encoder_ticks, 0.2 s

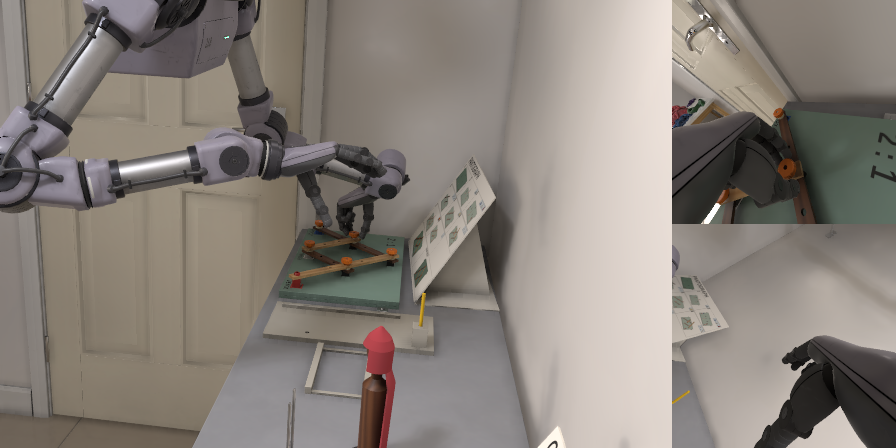R joints -35 30 140 -161 20 168, 352 -149 346, 70 8 -71, 59 48 64, 96, tips 15 -12 123, 26 105 124, 5 106 125, -16 106 122, -40 102 103. L joints 7 17 68 -6 -104 139, 322 498 65, 0 0 -100, 83 -56 0, 28, tips 15 -25 125, 22 -68 126, 5 -68 125, -11 -40 66, -27 -38 60. Torso joints 579. Base. Camera 444 -1348 690, -9 95 -31, 99 11 6
1644,2386,3645,212,2280,3963,96,15,-12,123,26,105,124,5,106,125,-16,106,122,-40,102,103,2127,2246,2821,1979,861,3635,28,15,-25,125,22,-68,126,5,-68,125,-11,-40,66,-27,-38,60,579,0,0,2048

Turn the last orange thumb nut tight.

1646,2386,3644,215,2281,3960,96,15,-12,123,26,105,124,5,106,125,-16,106,122,-40,102,103,2134,2245,2811,1979,855,3639,28,15,-24,125,22,-68,126,5,-68,125,-11,-41,65,-27,-38,60,579,0,0,2048
